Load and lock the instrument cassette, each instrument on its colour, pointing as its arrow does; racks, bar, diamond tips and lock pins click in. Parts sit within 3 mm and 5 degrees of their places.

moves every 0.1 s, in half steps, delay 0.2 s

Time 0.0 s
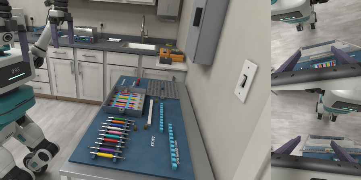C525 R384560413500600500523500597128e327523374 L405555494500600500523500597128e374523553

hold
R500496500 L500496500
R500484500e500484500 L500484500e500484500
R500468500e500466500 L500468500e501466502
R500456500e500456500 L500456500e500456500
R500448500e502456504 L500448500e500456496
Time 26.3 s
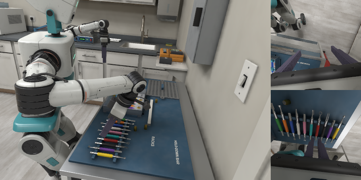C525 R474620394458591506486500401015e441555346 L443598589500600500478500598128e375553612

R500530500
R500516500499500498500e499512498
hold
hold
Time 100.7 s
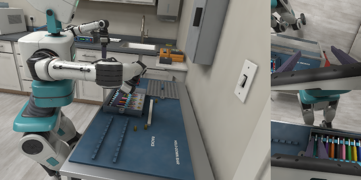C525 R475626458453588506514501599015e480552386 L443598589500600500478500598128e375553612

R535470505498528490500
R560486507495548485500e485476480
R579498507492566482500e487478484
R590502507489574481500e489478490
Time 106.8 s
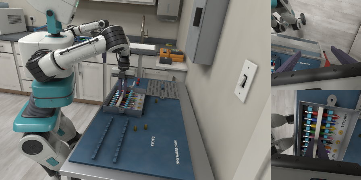C525 R487624486500600497599500486015e480529419 L443598589500600500478500598128e375554612

R500522500
R500526500
R500526500
R501524502
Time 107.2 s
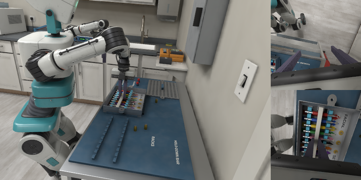C525 R487626486500600499599500486015e481530417 L443598589500600500478500598128e375553612

R501512502
R501500502
R501498502
R501496502
hold
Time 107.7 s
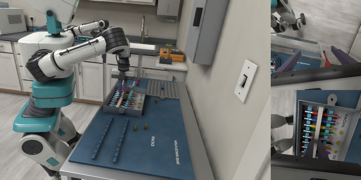C525 R487626486500600499599500486015e481530417 L443598589500600500478500598128e375554612

hold
R501498502500500500510
R501498502500500500509
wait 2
R500498500
hold
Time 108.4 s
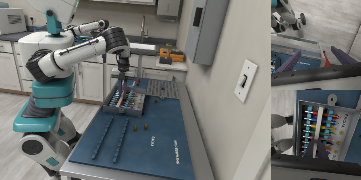C525 R487626486500600499599500486023e481530417 L443598589500600500478500598128e375553612

hold
hold
R499482498
R500466496500502500504
R508468483500512500500e489478481
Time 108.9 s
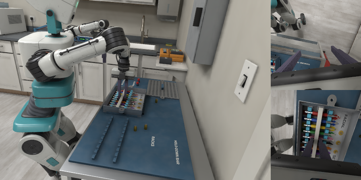C525 R487625486500600499599500486024e481530417 L443598589500600500478500598128e375554612

R518480466500524500500e488482468
R529490442500542500500e488486446
R539498418500556500500e488492431
R545500407500562500500e485496426
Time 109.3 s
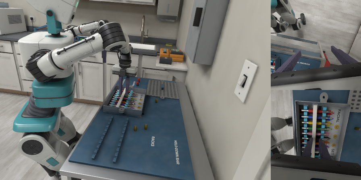C525 R490619481500600500596500473028e479526413 L443598589500600500478500598128e375554612

R546500406500564500500e480498428
R545500408500564500500e482512427
R545500408498564501500e485526426
R545502407498564501500e486538428
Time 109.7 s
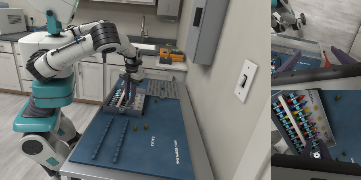C525 R500619461500600500573500432028e475525397 L443598589500600500478500598128e375554612

R546500406497564499500e481534432
R546500406499564498500e480534439
R545500408500562500500e477526447
R541502414498558501500e482528458
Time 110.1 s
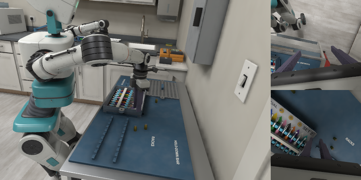C525 R510619441500600500532500405028e472532381 L443598589500600500478500598128e375554612

R537502425497552499500e485530465
R525512448497536499500
R512520473500518500500
R505516491500506500500
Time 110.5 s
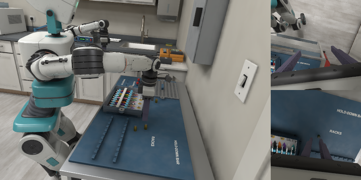C525 R519619423500600500491500400028e467539370 L443598589500600500478500598128e375554612

hold
hold
hold
hold
R500516500
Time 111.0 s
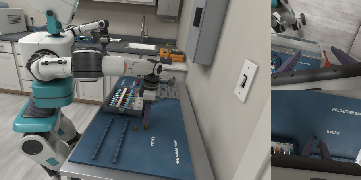C525 R520622421500600500486500401028e467541369 L443598589500600500478500598128e375554612

R500530500
R500538500
R500534500
R498520501
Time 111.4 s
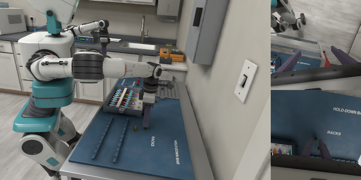C525 R520626421500600500486500401028e468542369 L443598589500600500478500598128e375554612

hold
R500500500
R500500500500500500472
hold
hold
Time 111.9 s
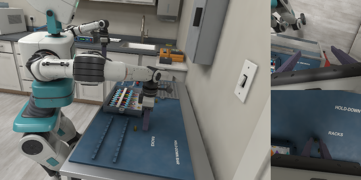C525 R519630421500600500486500401028e468544369 L443598589500600500478500598128e375554612

hold
hold
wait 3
R500480500
R502456504
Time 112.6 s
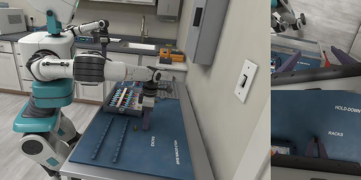C525 R519630421500600500486500401014e468544370 L443598589500600500478500598128e375554612

R499438518
R496436537
R494452561e517468539
R493474586
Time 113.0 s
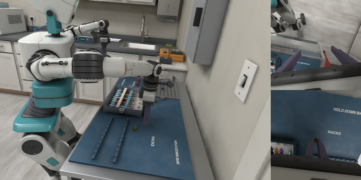C525 R519622423500600500486500401014e468541370 L443598589500600500478500598128e375554612

R492492597
R492498602
R493500603
R493500603
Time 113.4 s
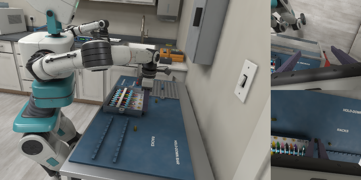C525 R518615440500600499486499401014e473535381 L443598589500600500478500598128e375554612

R490502602e524490581
R491500600
R493500595
R493504586
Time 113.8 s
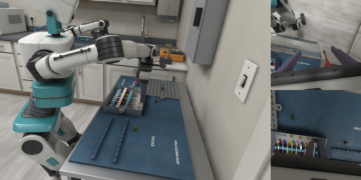C525 R516615462500600499486499401014e480534398 L443598589500600500478500598128e375554612

R497512558
R497520529
R500514511
R501504502
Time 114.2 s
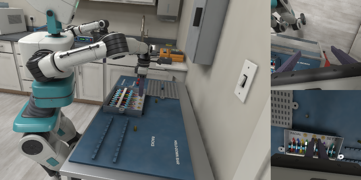C525 R514616480500600499486499401014e482535414 L443598589500600500478500598128e375554612

hold
hold
R500514500
R500528500
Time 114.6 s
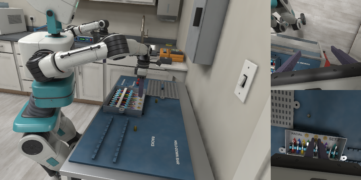C525 R514618482500600500486500401014e483536415 L443598589500600500478500598128e375554612

R500536500
R500534500
R499528498
R500522500
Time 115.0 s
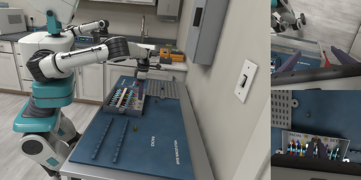C525 R514624481500600500486500401014e484538415 L443598589500600500478500598128e375554612

R502520499
R500522500
R500526500
R500528500
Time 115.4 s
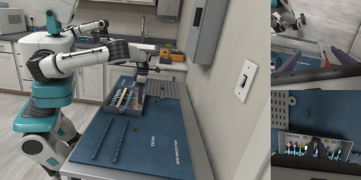C525 R514628481500600500486500401014e484540415 L443598589500600500478500598128e375554612

R502524499
R502522499
R502512499
R502500499
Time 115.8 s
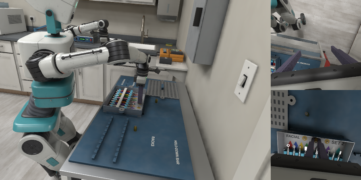C525 R514629481500600500486500401014e485541416 L443598589500600500478500598128e375554612

R502498499
hold
hold
hold
R500498500500500500510
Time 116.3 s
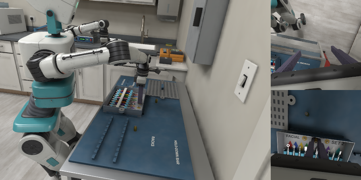C525 R514629481500600500486500401014e485541415 L443598589500600500478500598128e375554612

R500498500500500500508
hold
hold
hold
hold
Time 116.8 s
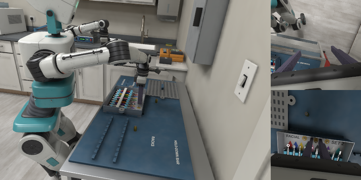C525 R514629481500600500486500401022e485541415 L443598589500600500478500598128e375554612

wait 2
R500478500
R500458496500500500506
R498450479
R495458459
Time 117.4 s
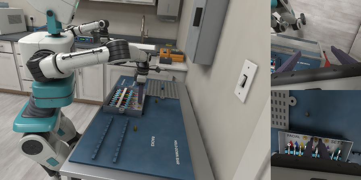C525 R514626481500600500486500401022e484540415 L443598589500600500478500598128e375554612

R491476430e483474435
R489492404e479484416
R487500394
R489502394
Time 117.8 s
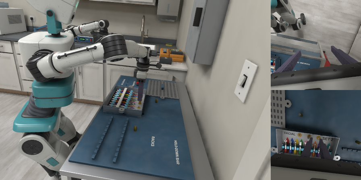C525 R513619470500600500486500401028e482535406 L443598589500600500478500598128e375554612

R487500394
R486500393
R486500393
R490500396e449512422
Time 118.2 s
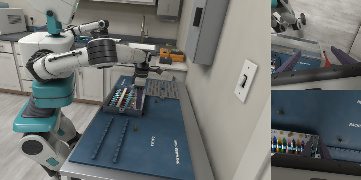C525 R510619446500600501486501401028e475535385 L443598589500600500478500598128e375554612

R489500400e448514431
R490502411
R491512439
R496520467e485528476
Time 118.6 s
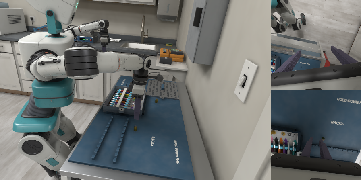C525 R508619424500600501486501401028e464538367 L443598589500600500478500598128e375554612

R499516487e498522490
hold
R500500500
hold
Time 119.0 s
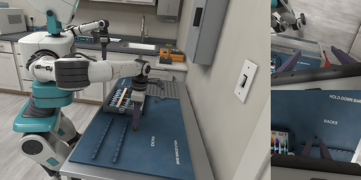C525 R507622417500600500486500401028e459544360 L443598589500600500478500598128e375554612

R500502500
R500516500
R500530500
R500536500
R500534500
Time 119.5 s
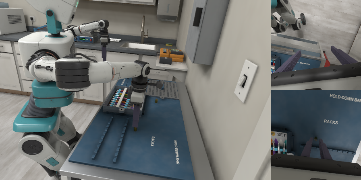C525 R507624417500600500486500401028e460544360 L443598589500600500478500598128e375554612

R500520500
hold
R500500500
R500500500499502498472
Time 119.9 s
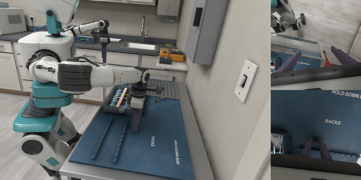C525 R507630417500600500486500401028e461546360 L443598589500600500478500598128e375554612

hold
R500500500500500500500
hold
hold
hold
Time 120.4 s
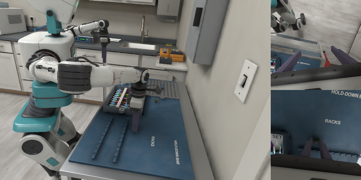C525 R507630417500600500485500401028e461546360 L443598589500600500478500598128e375554612

hold
hold
hold
hold
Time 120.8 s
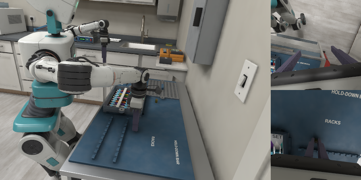C525 R507630417500600500486500401014e461546360 L443598589500600500478500598128e375554612

R500478500
R500454504
R502438521
R504434540
R508454569e534462548
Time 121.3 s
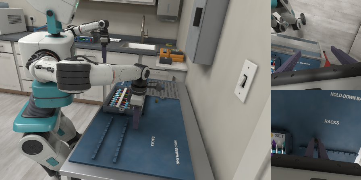C525 R507625418500600500486500401014e460545360 L443598589500600500478500598128e375554612

R511478591
R511494602
R511498606
R514500607
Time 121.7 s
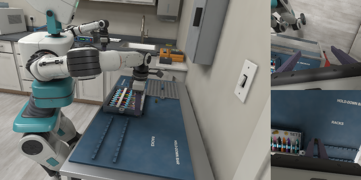C525 R509615431500600499486499401014e467538370 L443598589500600500478500598128e375554612

R513500606
R511502600e533490586
R510502589
R507512562
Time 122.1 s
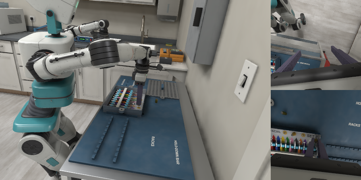C525 R511615455500600499486499401014e477536389 L443598589500600500478500598128e375554612

R504520533
R503516512
hold
hold
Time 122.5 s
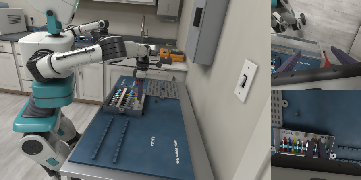C525 R512617469500600499486499401014e481536402 L443598589500600500478500598128e375554612

hold
hold
R499512498
R499528498
R499536498
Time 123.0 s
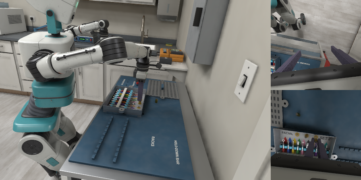C525 R513618469500600500486500401014e482536402 L443598589500600500478500598128e375554612

R500536500
R500530500
R500522500
R498520501
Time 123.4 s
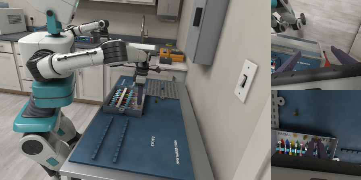C525 R513625469500600500485500401014e483539403 L443598589500600500478500598128e375554612

R497524499
R499528498
R499532498
R499532498
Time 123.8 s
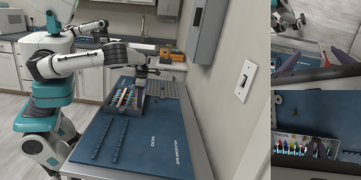C525 R513628469501600500485500401014e483541403 L443598589500600500478500598128e375553612

hold
R497514499
R497502499
R497500499
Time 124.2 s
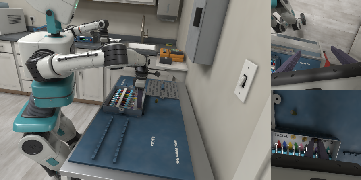C525 R513629469501600500486500401014e483541403 L443598589500600500478500598128e375554612

hold
hold
hold
R497498499
hold
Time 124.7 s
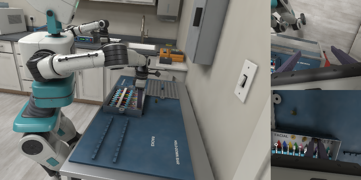C525 R513629469501600500486500401014e483541403 L443598589500600500478500598128e375554612

hold
R497498499498500501510
R497498499498500501508
hold
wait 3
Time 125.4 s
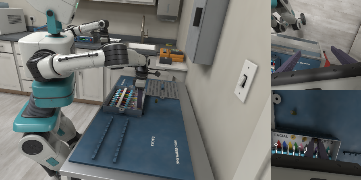C525 R513629469501600499486499401019e483541403 L443598589500600500478500598128e375554612

hold
hold
R500476500
R498452496
R495428483
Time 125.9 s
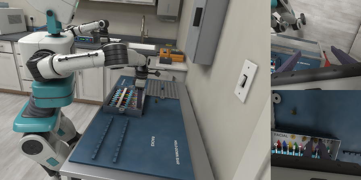C525 R512629469500600499486499401022e483541403 L443598589500600500478500598128e375554612

R487418464e474456459
R477432438
R470454415
R467472403501500502500
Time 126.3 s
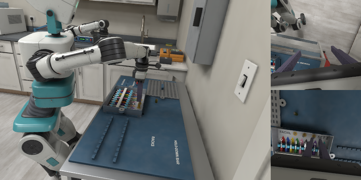C525 R511615465501600500485500401022e480534398 L443598589500600500478500598128e375554612

R465480400
R465482400
R465482400
R464484398
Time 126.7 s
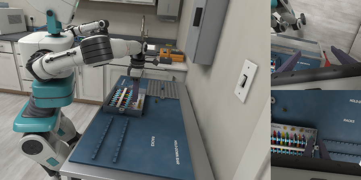C525 R504607445501600500486501401022e470533378 L443598589500600500478500598128e375554612

R464484398e431526425
R464484398
R465484400
R464484398
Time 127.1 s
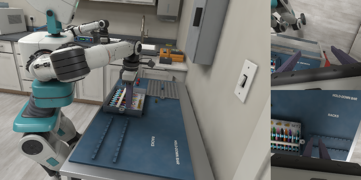C525 R497603423501600501486501401022e456538359 L443598589500600500478500598128e375554612

R466484401
R474486420
R482490443
R491494469
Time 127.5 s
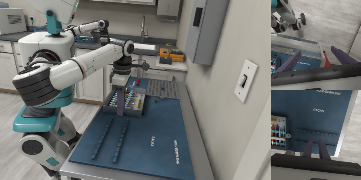C525 R489600401501600501486501401022e440550347 L443598589500600500478500598128e375554612

hold
R499500498
hold
B500500499
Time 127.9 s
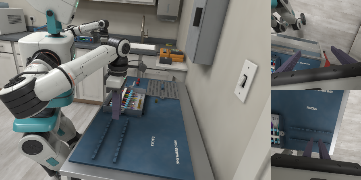C525 R487598394500600500486500401022e435555344 L443598589500600500478500598128e375554612

B500500492
B500500480
L502500499 B500500466
B500500453
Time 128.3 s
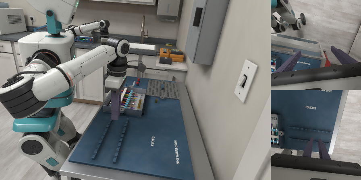C525 R485598392500600500484500401022e434555344 L445598588500600500480500598128e377554612

R499500498 B500500442
L501500497 B500500434
R499500498 B500500429
B500500427
